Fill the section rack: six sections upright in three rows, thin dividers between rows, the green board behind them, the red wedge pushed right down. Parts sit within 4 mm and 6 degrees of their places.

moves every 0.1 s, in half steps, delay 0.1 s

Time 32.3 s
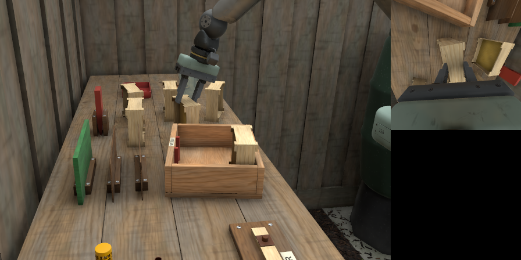C522 R493589510468594493412468466035e580481486

hold
R500496500
R500474500
R502448498500502500500e518480484
R507422495500504500500e531470475
R512410485500508500500
R532418467500514500500
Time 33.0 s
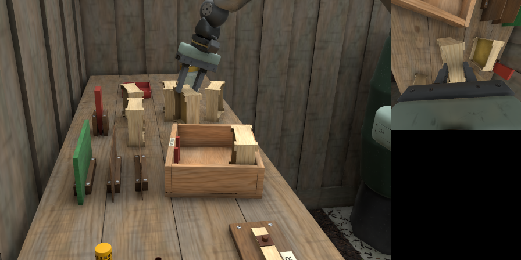C522 R494576509467594494411467468035e587474481

R550436447500522500500
R561462432500526498500
R568484425500528498500
R570496421500528498500
R569500419500526500500e563474450
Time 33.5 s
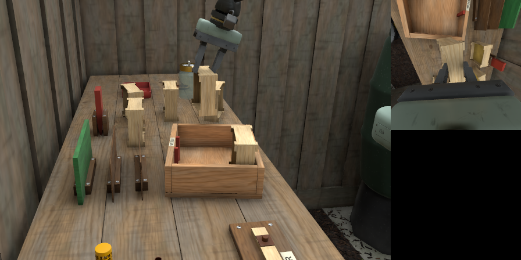C522 R509564492467594501406467489035e606462469

R563508418500520500500e553482455
R555516417500514498500e544488462
R541520430500508498500e529494471
R530520447e516498478
R515512471
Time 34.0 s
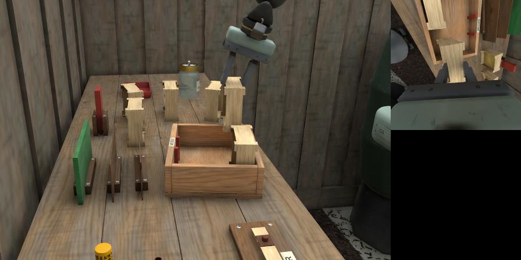C522 R523566472468594506405467502035e616459460

hold
R500500500
hold
R500500498
R500502496
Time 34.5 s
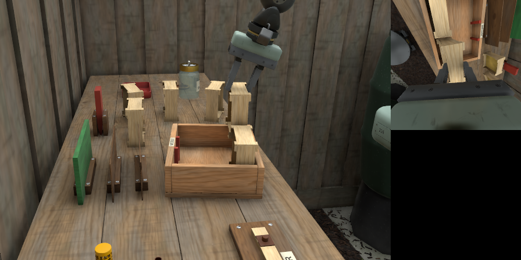C522 R525568469468595506405468502035e617459458

R501506492500500502500
R501510494
R500514498
R498520500
R498528498
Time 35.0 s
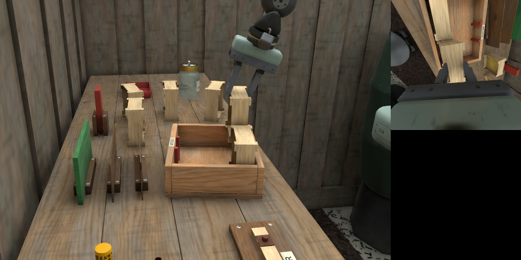C522 R525571468467594506406467502035e615460458

R500542498
R500550502
R502550500
R504542498
R506528499
